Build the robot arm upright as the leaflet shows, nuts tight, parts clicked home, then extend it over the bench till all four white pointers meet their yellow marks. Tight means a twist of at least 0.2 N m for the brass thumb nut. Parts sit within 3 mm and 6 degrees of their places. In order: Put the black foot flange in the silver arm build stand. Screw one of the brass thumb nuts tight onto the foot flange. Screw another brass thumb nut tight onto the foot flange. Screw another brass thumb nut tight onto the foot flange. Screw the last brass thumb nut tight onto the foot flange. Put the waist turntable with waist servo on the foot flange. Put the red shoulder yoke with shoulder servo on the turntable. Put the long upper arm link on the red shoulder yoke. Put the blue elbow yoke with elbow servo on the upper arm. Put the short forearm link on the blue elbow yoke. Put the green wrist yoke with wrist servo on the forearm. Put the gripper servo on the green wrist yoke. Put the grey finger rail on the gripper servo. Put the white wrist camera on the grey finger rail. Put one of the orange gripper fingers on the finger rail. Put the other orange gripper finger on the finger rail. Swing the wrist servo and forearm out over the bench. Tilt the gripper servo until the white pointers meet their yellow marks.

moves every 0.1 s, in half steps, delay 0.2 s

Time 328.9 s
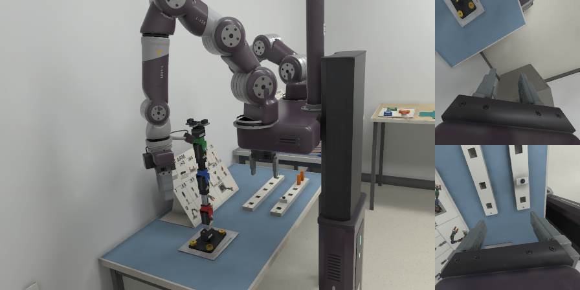C517 R540650619500600500587500451094e526531640 L459601476500600501538501407048e476477483

R564584516
R557576511
R542564506
R525550503
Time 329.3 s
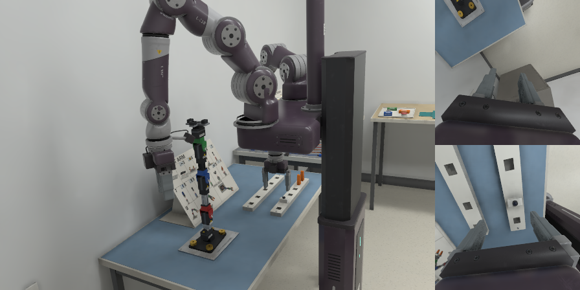C517 R556671625500600499587499451094e546550650 L459601476500600501538501407048e476477483

R512540500502500500500
R504532499
R500518500
R500506500
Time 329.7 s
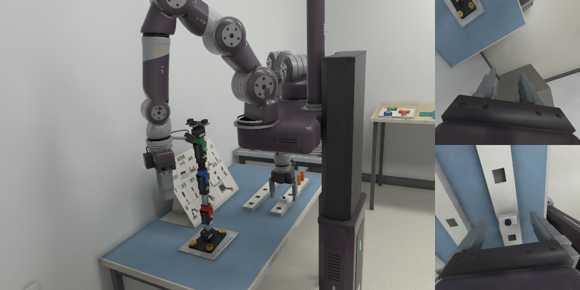C517 R562683626500600499587500451094e556561651 L459601476500600501538501407048e476477483

hold
hold
hold
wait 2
R500500498
